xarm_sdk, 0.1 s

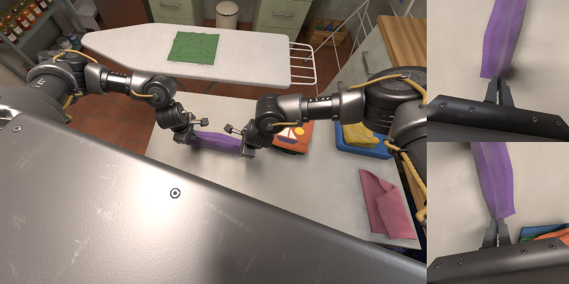R 433 21 864, 20 14 -97, 96 15 22, 6. L 406 226 862, 24 -14 -96, -96 -15 -22, 6. Base. Camera 108 23 1530, 41 16 -90, 36 -93 0
right.set_servo_cartesian([433.4, 20.5, 863.6, 167.1, -5.9, 100.4])
right.set_gripper_position(45)
left.set_servo_cartesian([406.4, 226.2, 862.4, -167.3, -10.1, -83.2])
left.set_gripper_position(46)
base.move(0.0, 0.0, 0.0)

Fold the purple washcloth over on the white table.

right.set_servo_cartesian([408.3, 16.4, 841.5, 164.1, -6.0, 100.7])
right.set_gripper_position(54)
left.set_servo_cartesian([381.1, 221.4, 840.4, -164.3, -9.8, -83.9])
left.set_gripper_position(57)
base.move(-0.1, 0.0, 0.0)
